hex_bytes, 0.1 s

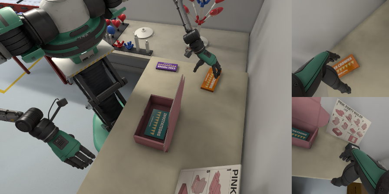R -305 621 235, 10 99 8, 78 -2 -63, 73, tips 15 3 124, 21 91 125, 4 91 125, -13 91 122, -28 93 108. L 249 705 674, -1 100 -1, -89 0 46, 96, tips 15 12 123, 21 -106 124, 4 -107 125, -13 -107 122, -28 -104 102. Base. Camera 773, -9 79 61, 99 11 0

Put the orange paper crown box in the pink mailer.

8008008008008008003D88008008008008008008008008008008008008008008007A477E8117FD803811000800800800800800800800800800800800800800800800800800800
